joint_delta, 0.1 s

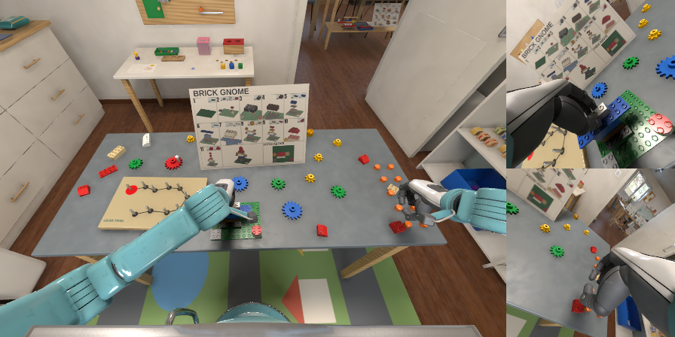R joints -19 96 -11 127 25 -43 82, 387 -402 143, 0 0 -100, 99 -15 0, 2, tips 18 34 106, 18 60 108, 6 43 74. L joints 26 18 -53 116 -4 -91 56, 424 72 95, 1 -1 -100, -100 -2 -1, 9, tips 15 -35 124, 24 -59 125, 7 -59 124. Torso joints 324. Base. Head 0 52. Camera 136 0 633, 62 0 -78, 0 -100 0

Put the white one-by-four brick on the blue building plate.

R493494513498509496488499t500501499i500499500m500500501 L493502495480498518503491t504468485i497515494m498512495 T499 B500500500
